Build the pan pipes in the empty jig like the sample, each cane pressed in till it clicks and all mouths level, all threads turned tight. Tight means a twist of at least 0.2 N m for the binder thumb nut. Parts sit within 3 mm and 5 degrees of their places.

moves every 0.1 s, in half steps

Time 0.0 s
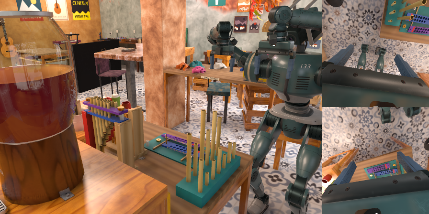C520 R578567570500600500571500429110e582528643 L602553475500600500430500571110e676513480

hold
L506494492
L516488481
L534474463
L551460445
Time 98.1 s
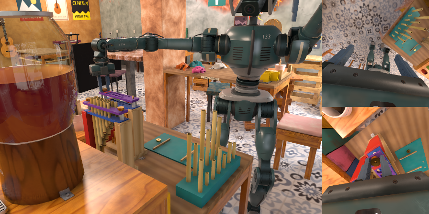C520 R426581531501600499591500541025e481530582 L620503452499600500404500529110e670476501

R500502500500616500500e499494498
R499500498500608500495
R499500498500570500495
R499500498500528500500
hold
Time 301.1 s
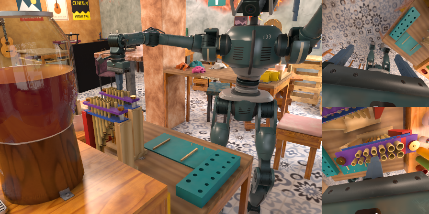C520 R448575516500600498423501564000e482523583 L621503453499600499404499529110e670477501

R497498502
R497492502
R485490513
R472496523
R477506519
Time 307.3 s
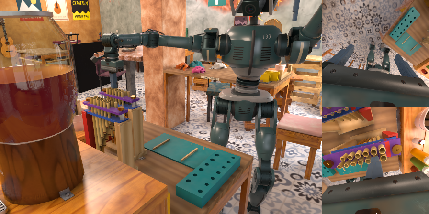C520 R440575523500600498423501564000e481526585 L621503453499600499404499529110e670476501

R498552501
R498554501
R498548501
R498530501
R498510501
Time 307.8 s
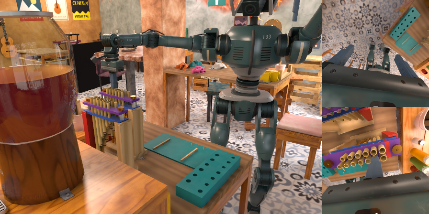C520 R440575523500600499423501564000e482526585 L620503453499600500404499529110e670477501

R498500501
R497492502
R485492513e500488500
R473496521e501490502
R478504518e500500503
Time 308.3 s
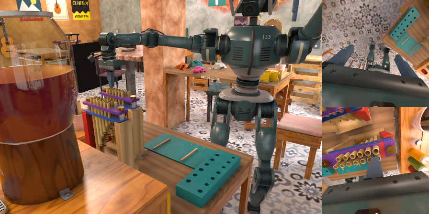C520 R436574526501600499423502564000e482524585 L620503452499600500404500529110e670477501

R491514509
R498526501
R500536500
R498546501
R497554502
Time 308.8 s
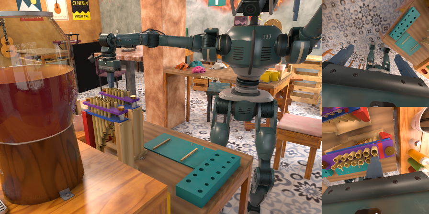C520 R436575526499600498423501564000e482525586 L621503453499600499404499529110e670476501

hold
R495548503
R495530503
R495510503
R497500502
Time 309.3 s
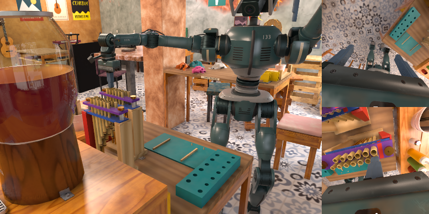C520 R435575526501600499423501564000e482525585 L620503452499600500404500529110e670477501

R496492498
R487492485
R479496471
R483506476
R493512490
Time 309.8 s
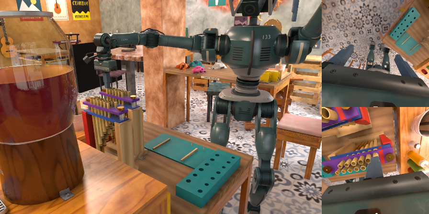C520 R432575522501600499423502564000e482524578 L620503452500600500404500529110e670477501

R498524501
R500536503
R498546501
R498552501
hold
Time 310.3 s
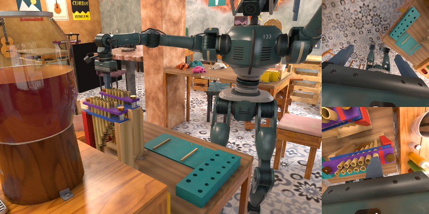C520 R432576522500600497423501564000e482524578 L621503453499600499404499529110e670476501

R497548502
R497530502
R497510502
R498500501
R498490501
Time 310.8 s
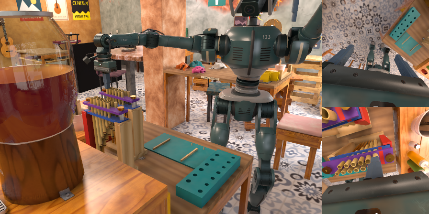C520 R432576522501600499423501564000e482524578 L620503452500600500404500529110e670477501

R501474502
R502464499
R502468499
R500478500
hold
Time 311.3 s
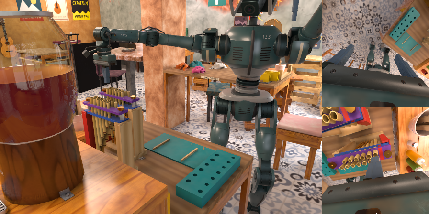C520 R432568522501600499423502564000e482522578 L620503452500600500404500529110e670477501

hold
R500500500
hold
R500500500500500500540
R508492504500500500540
R519482509500500500540
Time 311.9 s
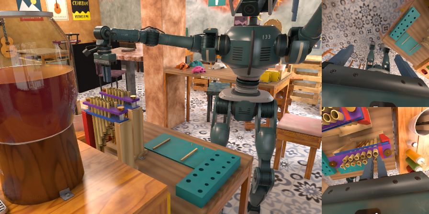C520 R433567523501600499423502564011e482522578 L620503452500600500404500529110e670477501

R534464517500500500540
R546448524500500500540
R553440526500500500540e500496549
R553442526500500500532
R541456520
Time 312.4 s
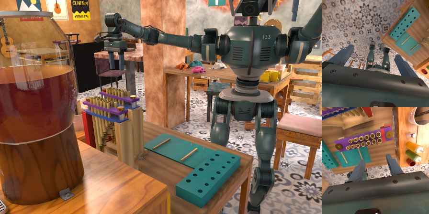C520 R445553529500600498423501564061e482522590 L620503452499600500404500529110e670477501

R526472513
R512488506
hold
hold
hold
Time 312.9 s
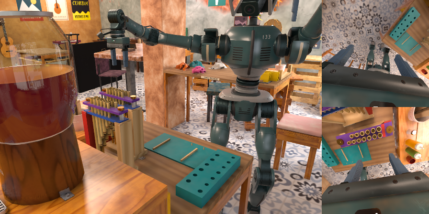C520 R448550531500600499423501564070e482522592 L620503452499600500404500529110e670477501

hold
hold
hold
hold
hold
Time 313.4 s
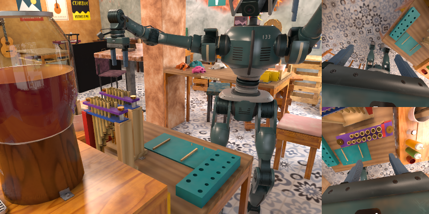C520 R448550530500600499423501564070e482522592 L620503452500600500404500529110e670477501

done
